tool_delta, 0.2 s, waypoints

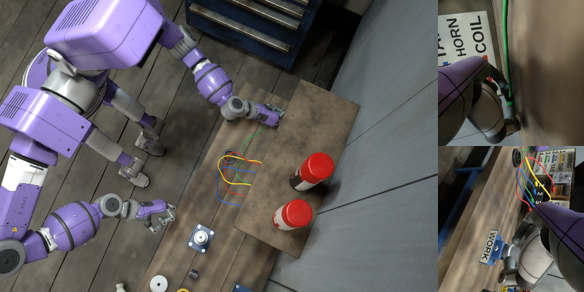R -129 1221 81, 43 67 -60, 76 8 64, 13, tips 18 27 107, 17 67 108, 6 44 74, -10 40 66. L 277 1314 528, 61 51 61, -71 1 70, 0, tips 17 -35 106, 21 -58 108, 6 -43 73, -10 -40 65. Base. Camera 1320, 3 96 28, 100 -3 0

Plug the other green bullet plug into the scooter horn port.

R500500500500500500501t500500500i499501501m500500500r500500500 L505503502499500501499t503479486i502521485m500500497r500500497 B500500500
